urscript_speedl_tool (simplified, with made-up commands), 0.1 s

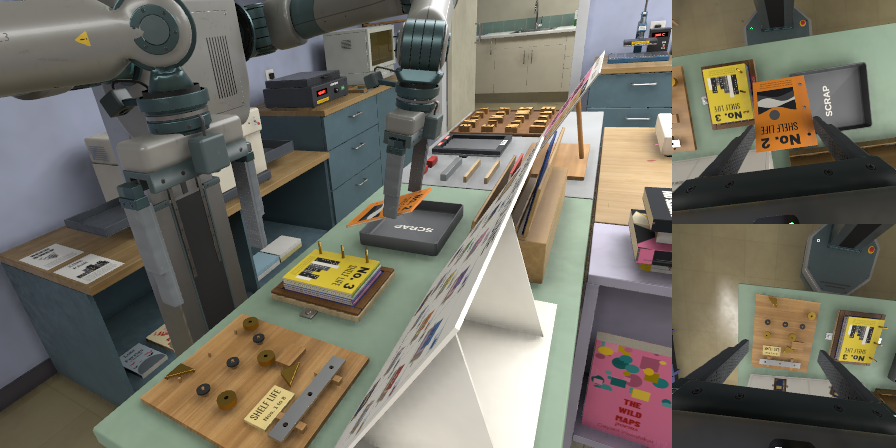R -172 245 446, 0 100 0, 54 0 84, 128. L 90 298 721, -14 98 10, 50 -1 86, 107. Camera 431, -5 42 90, 99 11 0

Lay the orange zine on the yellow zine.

right: speedl(in_tool([0.000, 0.000, 0.000, 0.00, 0.00, 0.00]), a=5)
right: rq_move(0)
left: speedl(in_tool([0.064, -0.219, 0.067, 0.00, 0.58, 0.00]), a=5)
left: rq_move(62)
